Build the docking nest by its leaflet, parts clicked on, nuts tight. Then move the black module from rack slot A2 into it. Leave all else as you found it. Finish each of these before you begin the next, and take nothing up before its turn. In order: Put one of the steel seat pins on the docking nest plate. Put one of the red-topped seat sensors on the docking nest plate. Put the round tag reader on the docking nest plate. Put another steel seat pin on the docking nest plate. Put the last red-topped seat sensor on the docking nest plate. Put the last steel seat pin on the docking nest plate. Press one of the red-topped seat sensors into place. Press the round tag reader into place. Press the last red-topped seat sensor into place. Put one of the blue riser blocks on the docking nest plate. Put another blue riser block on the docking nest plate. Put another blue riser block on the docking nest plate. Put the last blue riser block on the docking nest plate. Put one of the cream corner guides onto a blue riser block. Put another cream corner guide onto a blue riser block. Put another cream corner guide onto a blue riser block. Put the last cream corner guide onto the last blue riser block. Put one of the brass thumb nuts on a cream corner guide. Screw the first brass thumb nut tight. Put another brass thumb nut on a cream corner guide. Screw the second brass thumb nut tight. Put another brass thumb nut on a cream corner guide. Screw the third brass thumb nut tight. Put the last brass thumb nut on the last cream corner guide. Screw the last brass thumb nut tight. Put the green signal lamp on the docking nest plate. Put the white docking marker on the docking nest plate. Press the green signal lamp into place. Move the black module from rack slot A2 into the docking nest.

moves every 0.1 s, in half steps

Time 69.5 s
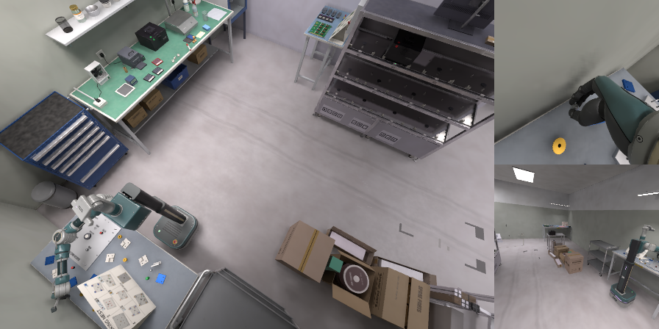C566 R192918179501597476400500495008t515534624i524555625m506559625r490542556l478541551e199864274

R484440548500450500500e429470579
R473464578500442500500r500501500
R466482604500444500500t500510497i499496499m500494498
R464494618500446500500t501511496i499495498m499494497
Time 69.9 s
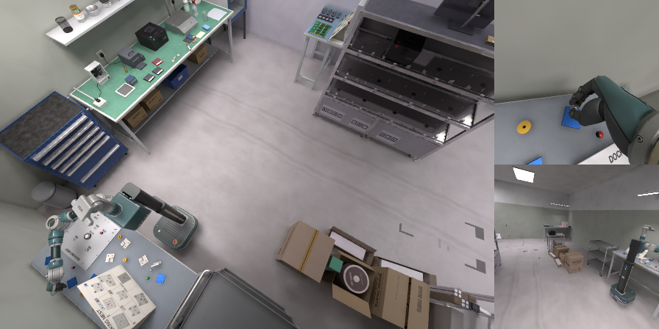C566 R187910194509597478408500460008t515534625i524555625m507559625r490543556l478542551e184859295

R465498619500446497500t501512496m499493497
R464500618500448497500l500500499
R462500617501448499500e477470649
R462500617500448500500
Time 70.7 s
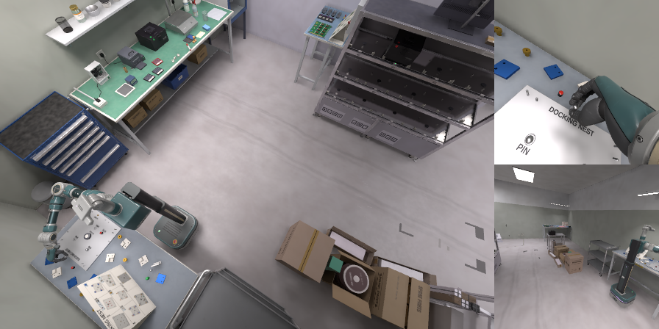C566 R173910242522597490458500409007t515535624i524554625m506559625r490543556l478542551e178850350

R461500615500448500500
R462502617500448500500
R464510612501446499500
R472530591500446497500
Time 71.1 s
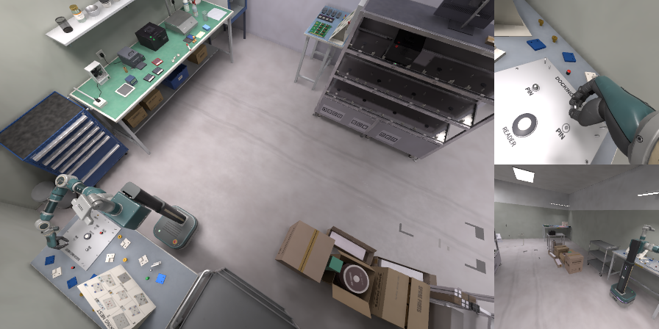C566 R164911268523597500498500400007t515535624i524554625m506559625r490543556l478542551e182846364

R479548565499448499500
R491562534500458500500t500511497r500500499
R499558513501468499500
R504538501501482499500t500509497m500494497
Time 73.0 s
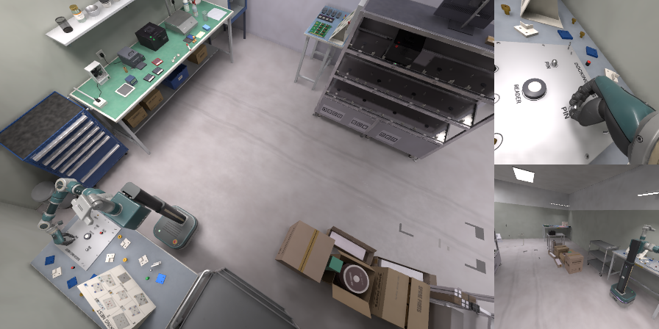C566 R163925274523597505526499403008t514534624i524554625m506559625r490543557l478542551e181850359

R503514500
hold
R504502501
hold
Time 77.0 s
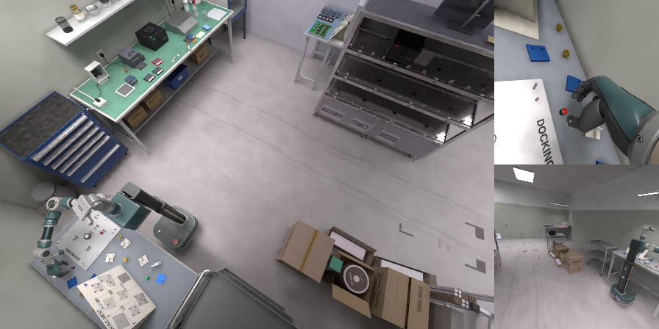C566 R177919223500600500526500403037t514521624i524572625m507573626r490540566l478539559e176855325

R500558503
R500552500
R501542501
R503530503
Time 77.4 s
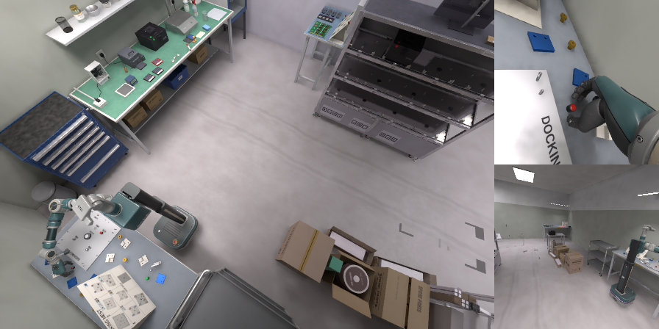C566 R176929223500600500526500403037t514521624i524572625m507573626r490540566l478539559e177859324

R503516503
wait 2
R503498500
hold
Rt501504501i500495500m500494500
hold
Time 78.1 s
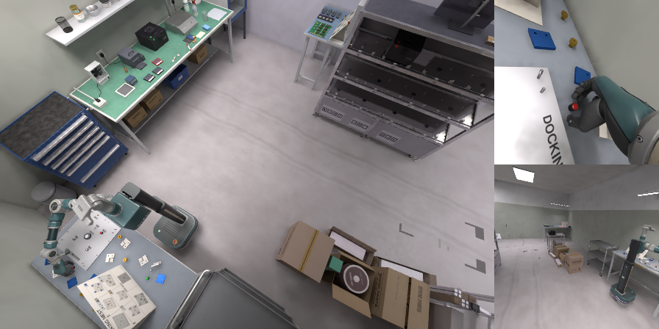C566 R176931223500600500526500403037t514521624i524572625m507572626r490540566l478539559e177860323

Ri500495500m500494499
Rt500505500i500495500m500494500
Rt500506500i500495500m500495500
Rt500506500i500495500m500495500
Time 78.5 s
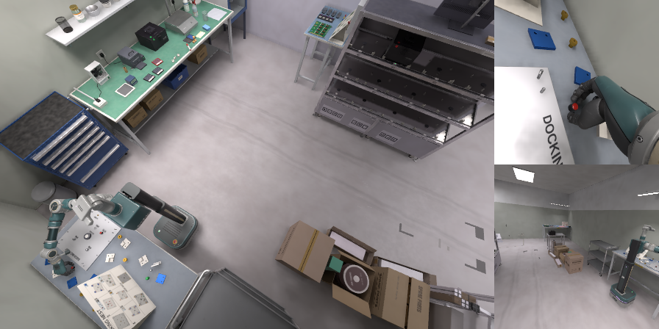C566 R176931223500600500526500403022t515527625i524564625m507563626r490540566l478539559e177860323

Rt500505500i500495500m500494500
Rt500506500i500495500m500495500
Rt500506500i500495500m500495500
Rt500501500m500499500
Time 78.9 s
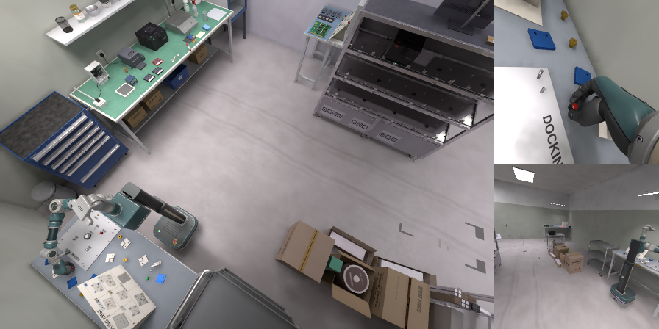C566 R176931223500600500526500403012t515532625i524559626m507559626r490540566l478539559e177860323

Rt500506498i499498499m499497498
Rt501512496i499496498m499494497r500500498l501500498
Rt501514496i499496498r500500497
Rt501510497m500495498l501501497
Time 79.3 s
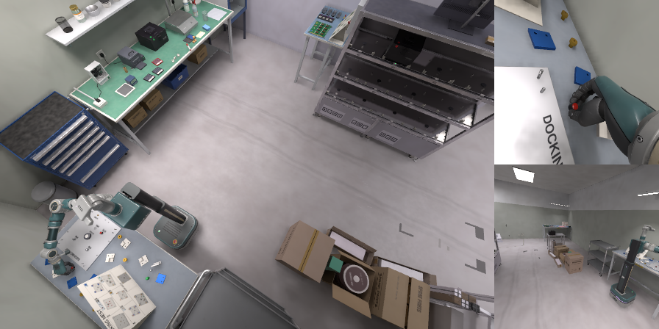C566 R176931223500600500526500403010t515533625i524559625m506558625r490540564l479539558e177860323

Rr500500497
Rr500500497l500500498
Rr500500497l500500498
hold
Rr500500497l500501498
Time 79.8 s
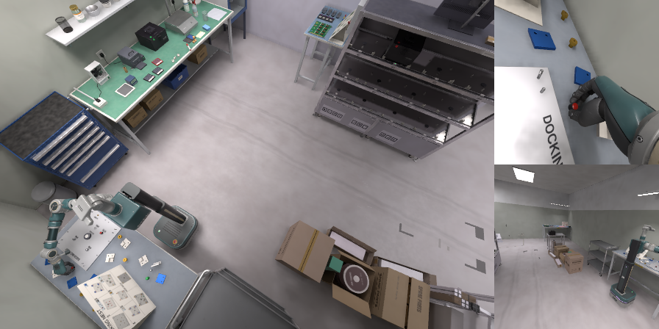C566 R176931223500600500526500403011t515533625i524559625m506558625r490540560l479540554e177860323

R503494500
R503468500
R501440501500502500500r500501498l500501498
R499416504500510500500
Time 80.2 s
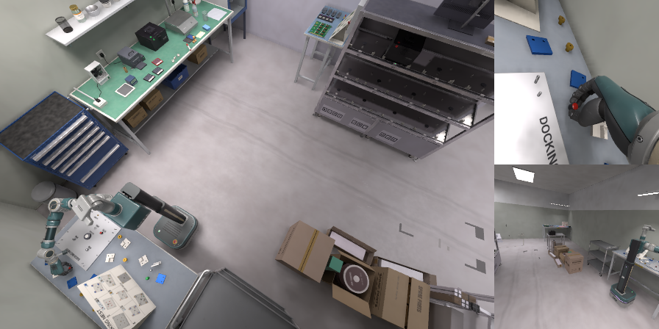C566 R176923223500600500525500403011t515533625i524559625m506558625r490540557l478541552e176858324

R491412510500518500500e493456523
R462422533500530500500t500509497r499502499e494458543
R431442559501540501500
R408468579501542501500t500511497
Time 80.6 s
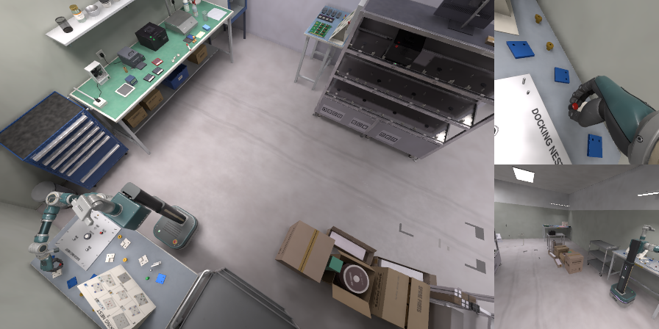C566 R169910229500600500507500400011t515533624i524559625m506558625r490542556l478542551e175850333

R401486583500538500500r500501500
R400500585500536500500
R400500585500536500500i499495499
R400498585501536501500
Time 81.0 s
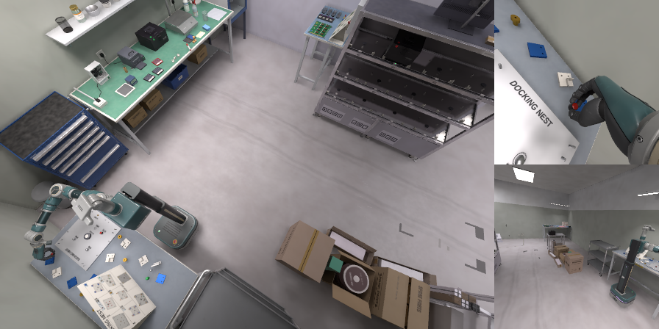C566 R145909249500600500477500403010t515533624i524559626m506558626r490543556l478542551e177849347

R400498585501536501500
R400500588500536500500
R398498586500536500500t501512496i498494497m500494497
R398498586501536501500
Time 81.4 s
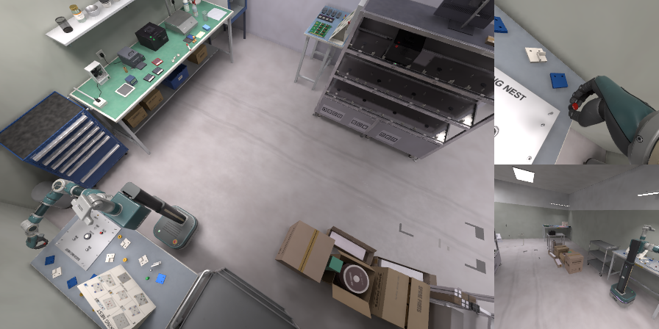C566 R124909266501600500453500412010t515533624i524559625m507558625r490543556l478542551e179848355

R401498583501534501500e502492510
R408498579500532503500t501513496i499494498
R416496572500530503500
R431498562501526501500
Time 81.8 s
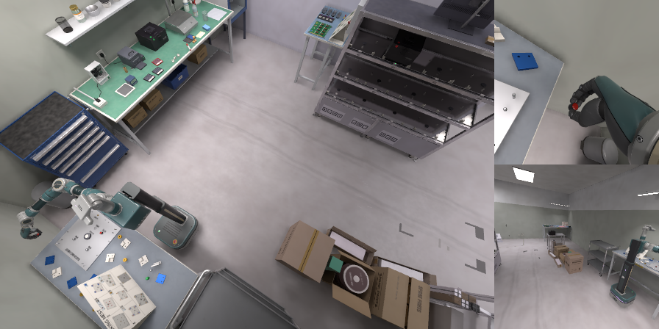C566 R106909282500600500435500424010t515533624i524559625m507558625r490543556l478542551e180847357

R447498547501520501500
R472498526500512503500
hold
hold
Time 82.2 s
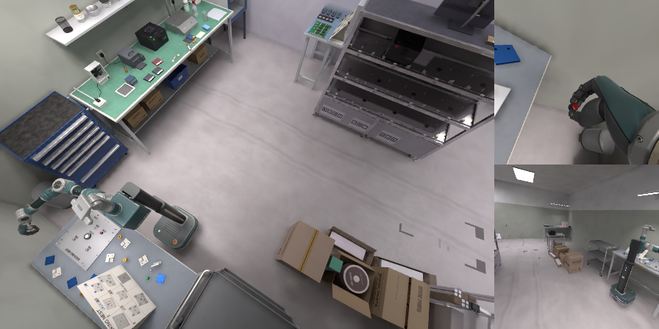C566 R100909286500600500430500429010t515533624i524559625m507558625r490543556l478542551e179847356

R506498500500500500500
R504498501
hold
B498502500
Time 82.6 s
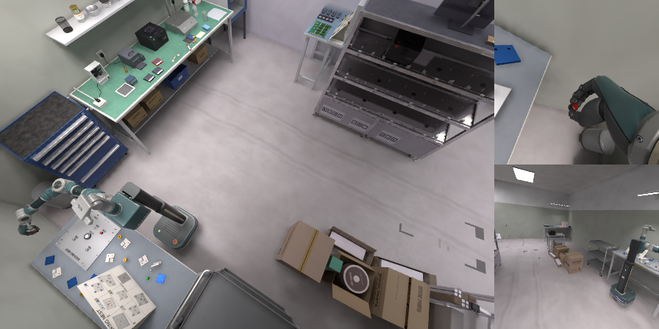C566 R100909287500600500430500429010t515533624i524559625m507558625r490543556l478542551e179847356

B493508500
B485516500
B477525500
B470534500
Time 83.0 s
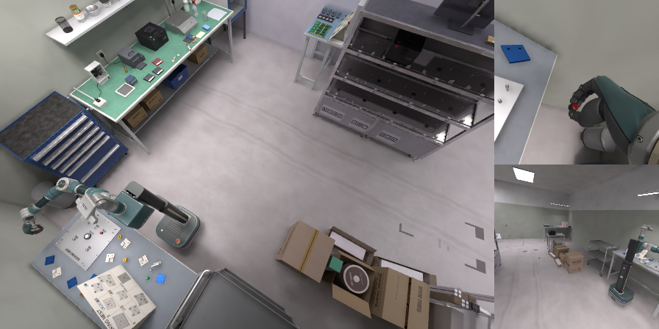C566 R107909288500600500430500429010t515533624i524559625m507558625r490543556l478542551e187847358

B464541500
B459546500
B455550500
B453552500
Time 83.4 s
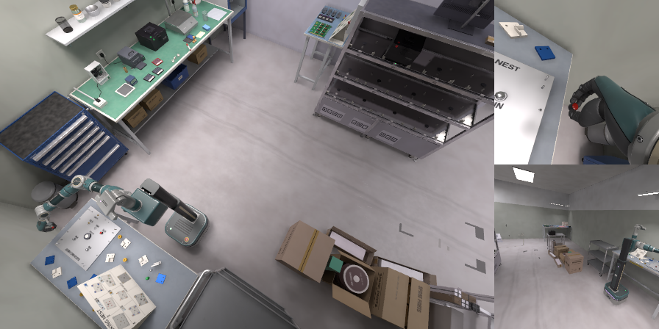C566 R134909294500600500430500429010t515533624i524559625m507558625r490543556l478542551e210847363

B452553500
R503498500 B453551500
B456549500
B459545500
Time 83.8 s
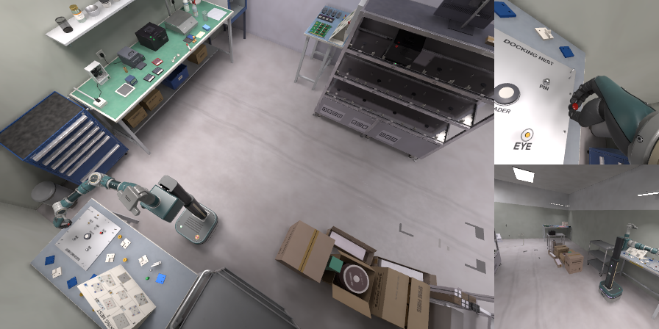C566 R159909299500600500430500429010t515533624i524559625m507558625r490543556l478542551e238847369

B464540500
B470534501
B477526500
B485517500
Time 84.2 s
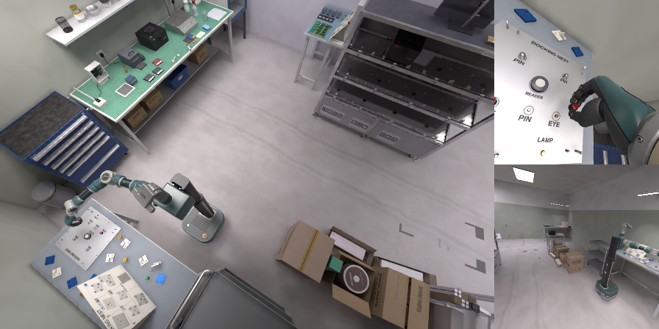C566 R179909304500600500430500429010t515533624i524559625m507558625r490543556l478542551e256847372

B493508500
hold
hold
hold
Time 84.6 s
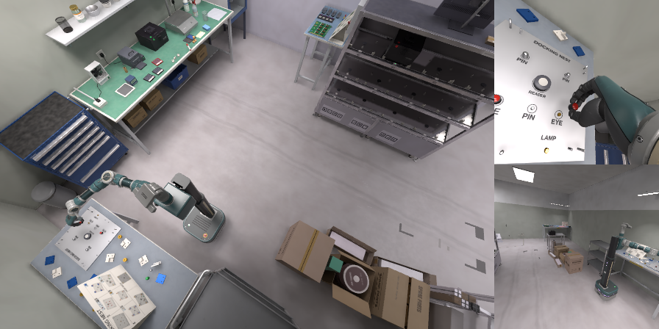C566 R179910303500600500430500429010t515533624i524559625m507558625r490543556l478542551e259847373

hold
hold
hold
hold
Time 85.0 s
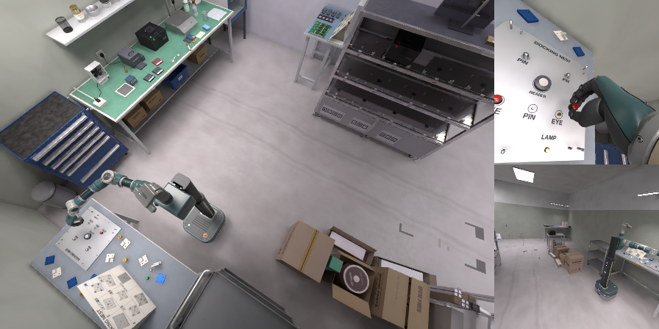C566 R180909304500600500430500429010t515533624i524559625m507558625r490543556l478542551e259847373

hold
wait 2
R506510505
R508526510
R508546510
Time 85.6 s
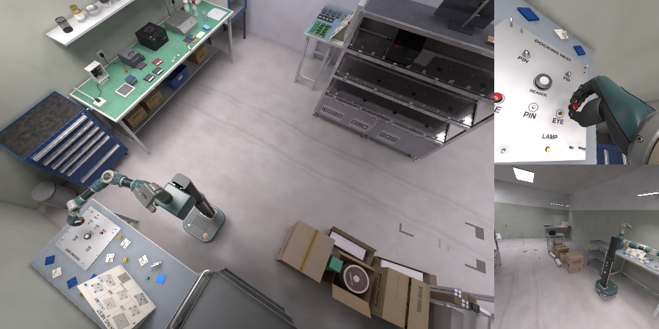C566 R180912304500600500430500429010t515533624i524559625m507558625r490543556l478542551e259847373

R506554505
R504554501
R506542500
R506522500
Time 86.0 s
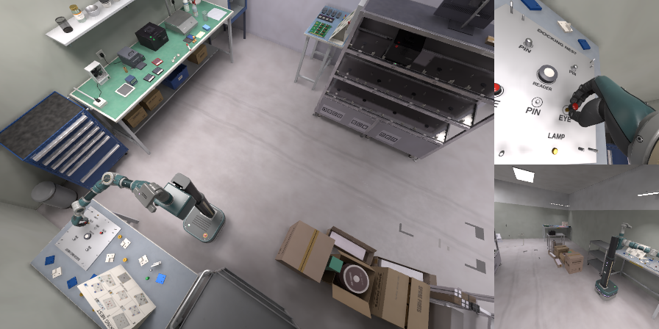C566 R180921305500600500430500429010t515533624i524559625m507558625r490543556l478542551e259850372

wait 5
R504496501
hold
hold
hold
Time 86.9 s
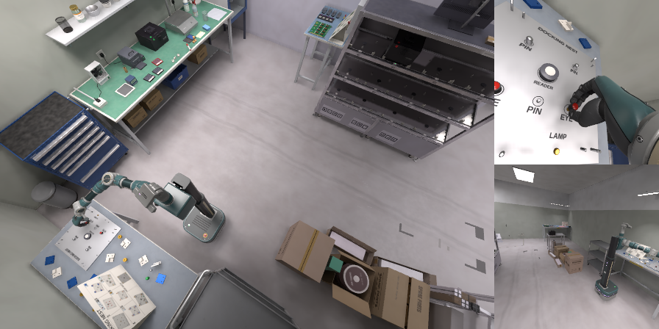C566 R181923305500600500430500429010t515533624i524559625m507558625r490543556l478542551e259850372

R503502503
R503504503t502514496
R503508503
R504508501
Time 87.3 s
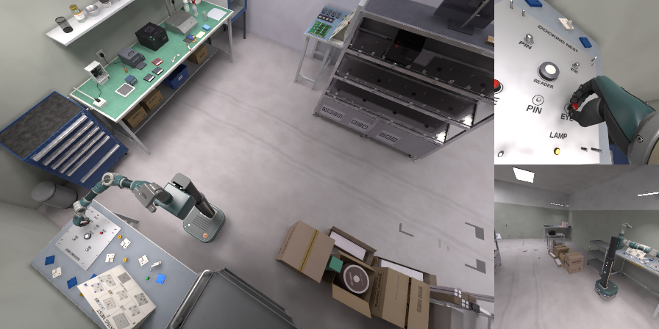C566 R180924305500600500430500429010t515533624i524559625m507558625r490543556l478542551e259851371

R504508501
R503510500
R503512500
R504512501
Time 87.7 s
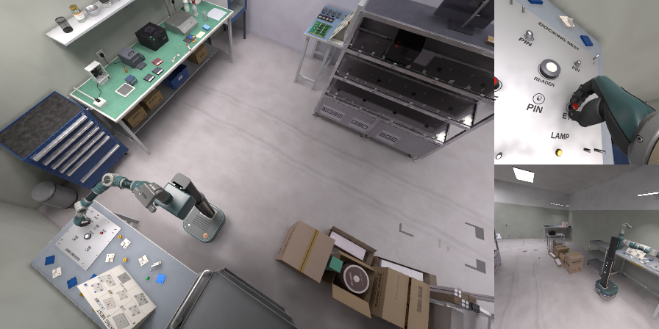C566 R180927305500600500430500429010t515533624i524559625m507558625r490543556l478542551e259851370

hold
hold
Rt501510497i499495499m499495498
Rt500503499i500498499m500498499
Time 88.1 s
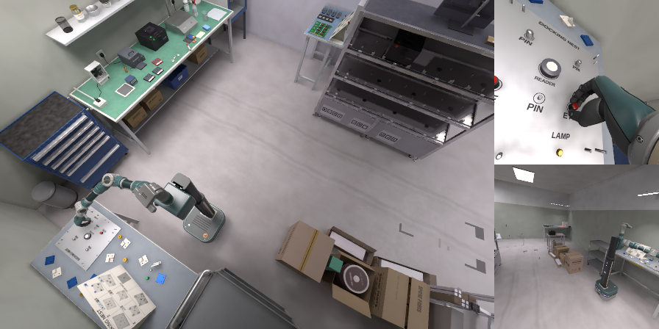C566 R180927305500600500430500429010t516533624i524559625m507558625r490543556l478542551e259852370

Rt500499500i500501500m500501500
Rt500499500
Rt500498500i500502500m500502500
Rt500498500i500502500m500503500
Rt500495500i500506500m500508500r500499501l500499501
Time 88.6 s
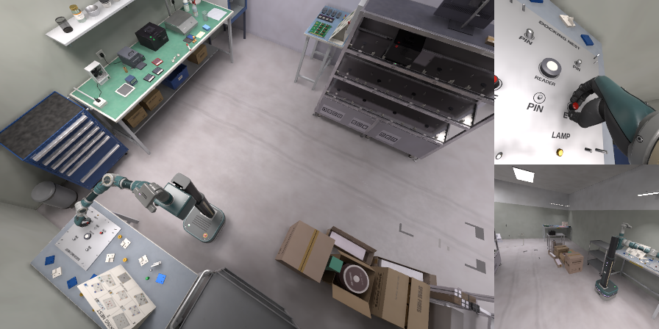C566 R180928306500600500430500429016t515531624i524562625m507560625r490543556l478542551e259852370

R504496498t500490500i500511500m500512500r500498504l500500503
Rt500492500i500509500r500499504l500499504
Rr500499507
Rl501497504
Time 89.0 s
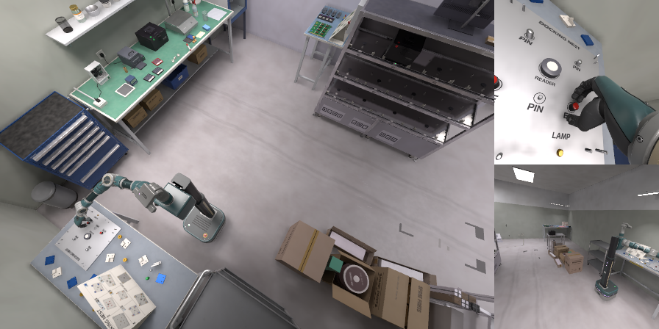C566 R180928305500600500430500429035t515522624i524572625m507572625r490541561l478541555e259852370

Rr500499505l501498503
Rr500500502l501499503
Rr500500501
R504492501
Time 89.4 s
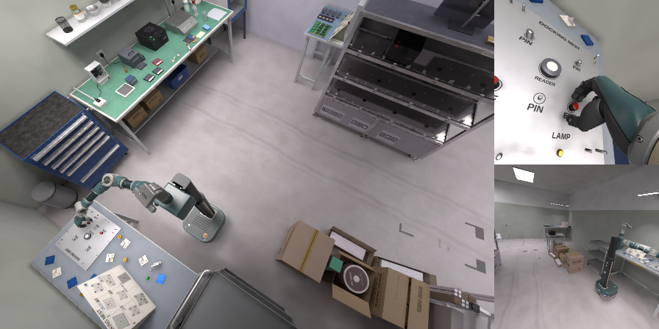C566 R180927305500600500430500429036t515521624i524572625m507572625r490540566l479539559e259852370

R504468501l500500501
R507440498500502500500
R523418489500506500500
R545412476500508500500
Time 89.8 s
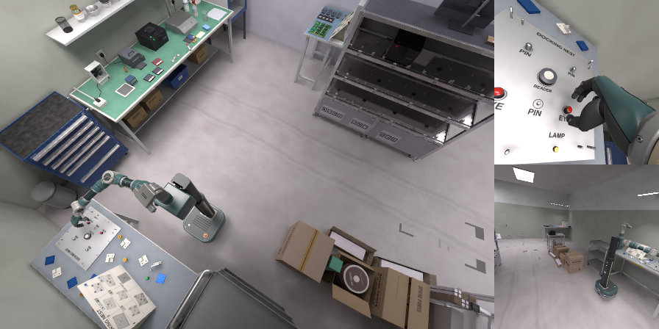C566 R182918305500600500428500430036t515521624i524572625m507572625r490540566l479539559e259849374

R577434459500510500500
R602466444501512499500
R618492434501512499500
R621498431499510499500
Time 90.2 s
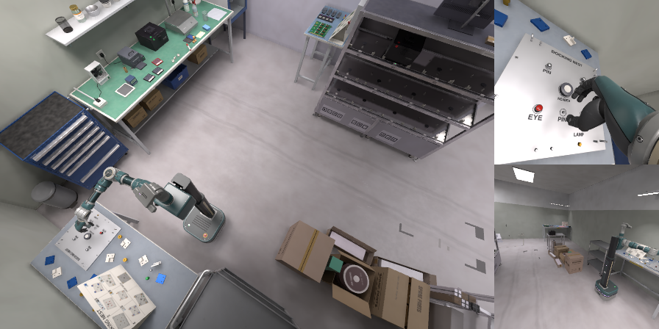C566 R203909293500600501423500437036t515521624i524572625m507572625r490540566l479539559e261846379

R621500434499510499500
R621498434499510499500
R621500434500512500500e485506465
R620500433501512499500e483506450
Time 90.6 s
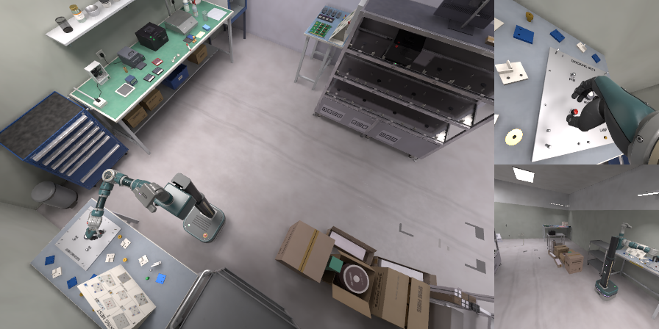C566 R226909279500600500418500443036t515521624i524572625m507572625r490540566l479539559e260847375

R617498433501512499500
R618498434501510499500
R620500436500510500500
R621498434500510500500
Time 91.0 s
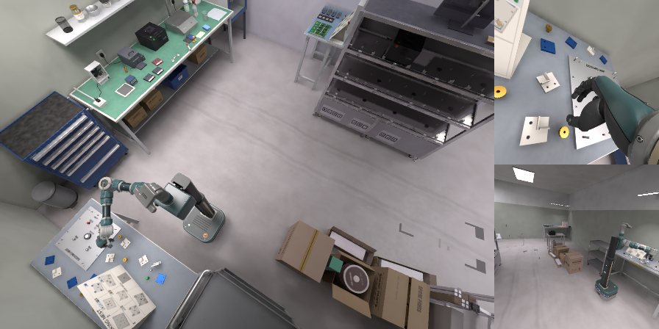C566 R249909265500600500414500449036t515521624i524572625m507572625r490540566l479539559e256850361

R621500434500510500500e492520398
R618500434500510500500e500518387
R618498434500510500500e506516382
R618498434500512500500
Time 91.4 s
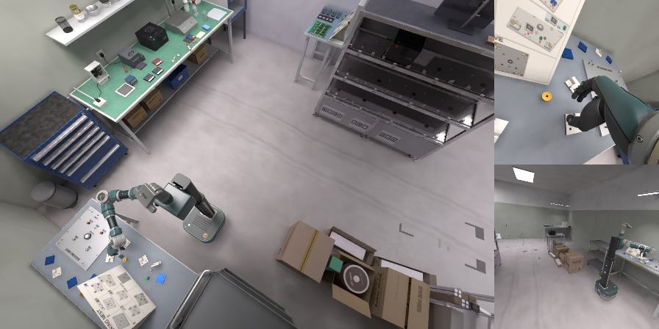C566 R273909251500600500410500456036t515521624i524572625m507572625r490540566l479539559e256854339

R620498436500512500500
R620500436501510499500
R620498436500510500500e553518373
R618498434500510500500e563506373
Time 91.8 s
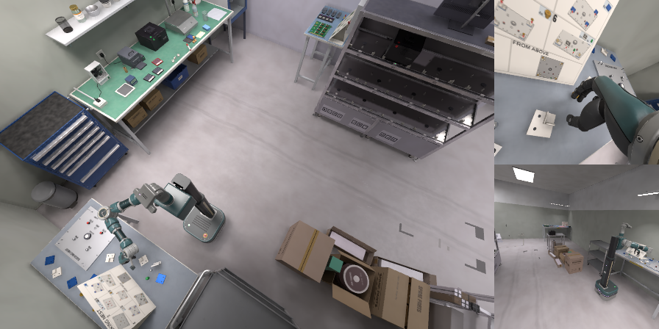C566 R294909239500600500407500462036t515521624i524572625m507572625r490540566l479539559e264859312

R620498433500510500500e574482373
R618500434500510500500e580454378
R610504440500510500500e586440389
R596514450500510500500e584446409
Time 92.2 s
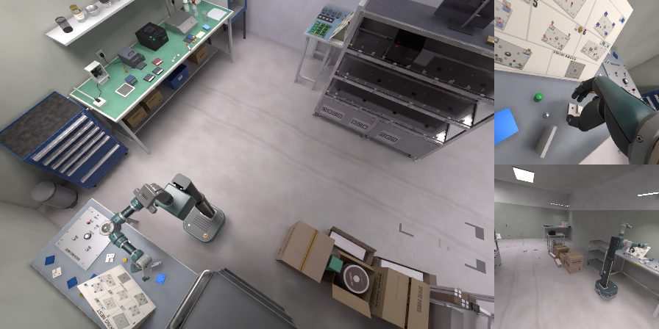C566 R317910226500600500405500469036t515521624i524572625m507572625r490540566l479539559e280852287

R566528465500510500500e566464438
R539540481e542492465
R514530494500504500500
R506512500
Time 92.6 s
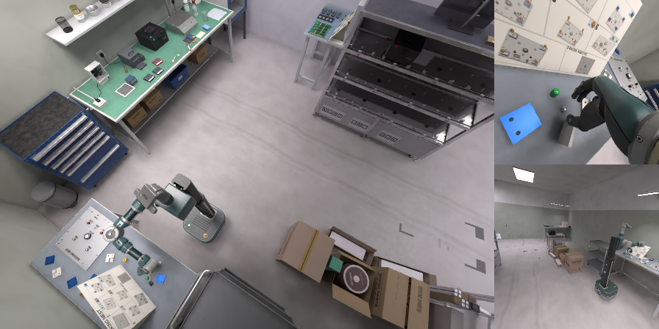C566 R326916221500600500403500474036t515521624i524572625m507572625r490540566l479539559e290848278

hold
hold
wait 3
R500500500
hold
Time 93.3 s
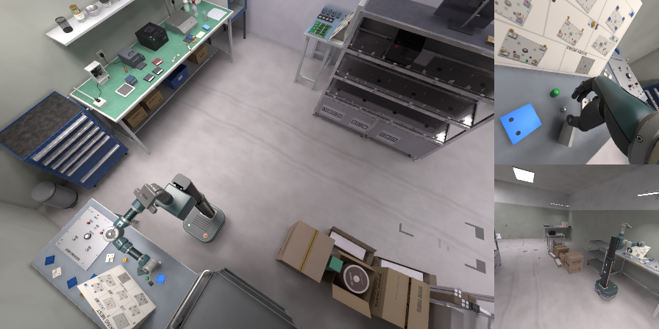C566 R326916221500600500403500474036t515521624i524572625m507572625r490540566l479539559e290848278

hold
hold
R503524500t500501500i500499500m500499500
R501546499
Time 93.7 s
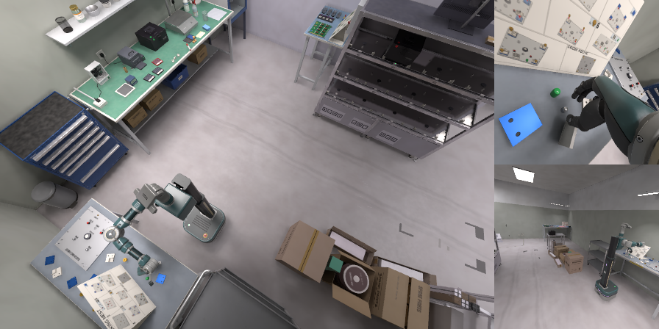C566 R326919220500600500403500474035t515522624i524572625m507572625r490540566l479539559e290849278

R501560499
R501556499
R504546501
R504532501
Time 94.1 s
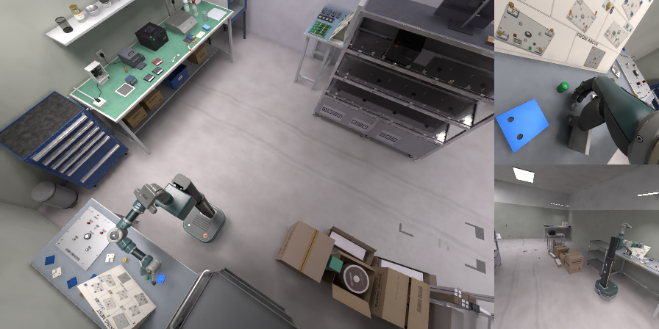C566 R326929220500600501403500474034t515522624i524571625m507571625r490540566l479539559e291856278

R503518503
R501506501
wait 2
Rt500503500i500498500m500497500
Rt500505500i500495500m500495500
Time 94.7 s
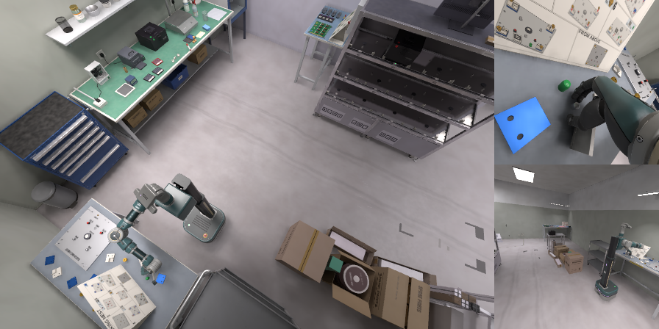C566 R326931220500600500403500474033t515523624i524571625m507571625r490540566l479539559e292858278

Rt500505500
Rt500505500i500495500m500495500
Rt500504500i500495500m500495500
Rt500504500i500495500m500495500
